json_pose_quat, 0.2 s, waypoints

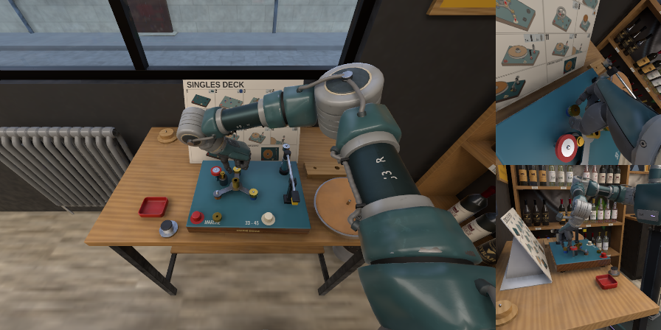R 566 -104 882, 0 0 -100, 13 -99 0, 17, tips 15 24 124, 15 69 126, 7 43 68, -10 40 59, -22 41 54. Base. Camera 132 -23 1345, 68 -18 -71, -26 -97 0
{"arm": {"position": [0.566, -0.104, 0.882], "rotation": [0.002, -0.998, -0.064, 0.002], "gripper": 0.017, "thumb": [0.015, 0.024, 0.124], "index": [0.015, 0.069, 0.126], "middle": [0.007, 0.043, 0.068], "ring": [-0.010, 0.040, 0.059], "little": [-0.022, 0.041, 0.054]}, "base": [0.000, 0.000, 0.000]}

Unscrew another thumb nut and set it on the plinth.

{"arm": {"position": [0.566, -0.103, 0.882], "rotation": [-0.002, -0.985, 0.173, 0.002], "gripper": 0.018, "thumb": [0.015, 0.024, 0.125], "index": [0.015, 0.069, 0.125], "middle": [0.006, 0.043, 0.073], "ring": [-0.010, 0.041, 0.063], "little": [-0.022, 0.039, 0.057]}, "base": [0.000, 0.000, 0.001]}
